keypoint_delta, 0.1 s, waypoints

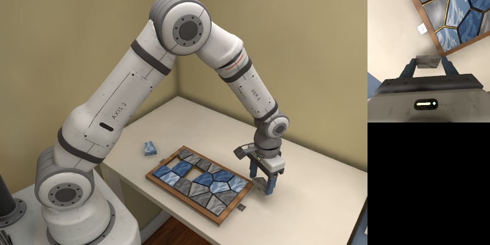R 218 664 626, 0 100 -1, -43 1 90, 67. Camera 729, -1 57 82, 100 3 0

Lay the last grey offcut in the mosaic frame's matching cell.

R425500540473500504525499500
